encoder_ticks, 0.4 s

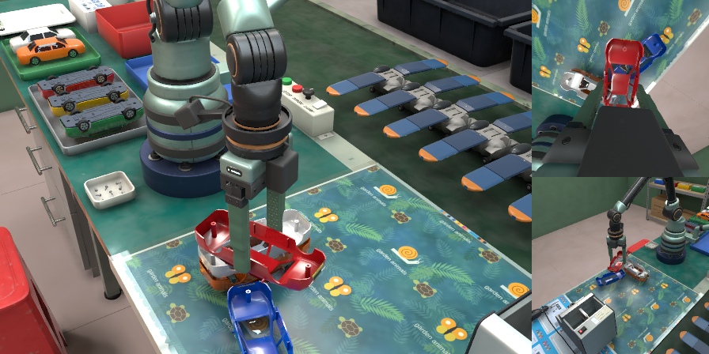R joints 11 14 116 50 -37, 363 -73 132, -1 0 -100, 44 -90 0, 57. Camera 799 -322 581, -70 42 -58, 51 86 -1
2178,2204,3370,2622,1622,57

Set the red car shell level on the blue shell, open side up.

2194,2315,3279,2599,1951,47
